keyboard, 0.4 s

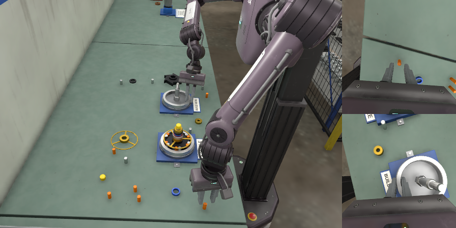R 117 723 1015, -7 93 -36, -98 0 20, 12. L 141 713 492, 0 100 0, -99 0 -17, 27. Base. Camera 762, 3 62 78, 100 -5 0

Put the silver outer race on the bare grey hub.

R> z12
